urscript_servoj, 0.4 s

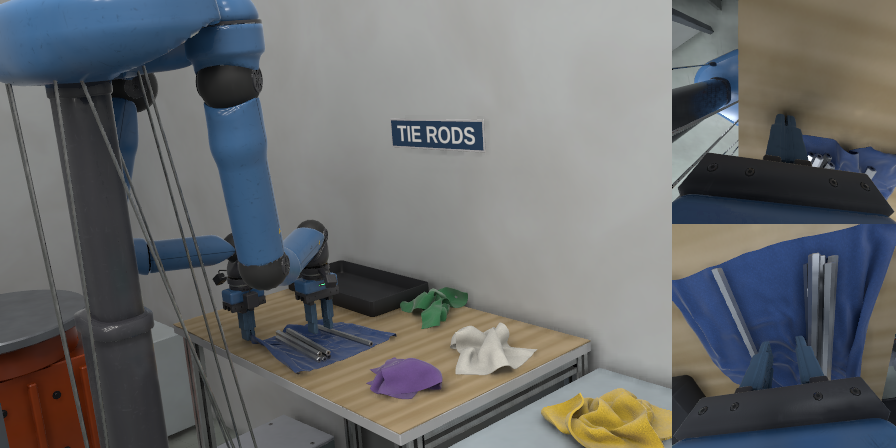R joints -37 4 89 0 -93 -51, 381 15 906, 0 0 -100, -100 3 0, 34. L joints -15 -25 111 0 -86 -77, 268 168 881, 0 0 -100, 100 -2 0, 2. Torso joints 845. Base. Camera -632 -1452 1544, 58 78 -22, 79 -61 -9
servoj([-0.6544, 0.0645, 1.5590, -0.0033, -1.6251, -0.8909]) # right
rq_move(164) # right
servoj([-0.2534, -0.4401, 1.9367, -0.0026, -1.4927, -1.3361]) # left
rq_move(249) # left
set_torso([0.845])
set_base([0.000, 0.000, 0.0000])

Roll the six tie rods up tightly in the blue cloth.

servoj([-0.5622, 0.1698, 1.4059, -0.0066, -1.5743, -1.0486]) # right
rq_move(180) # right
rq_move(245) # left
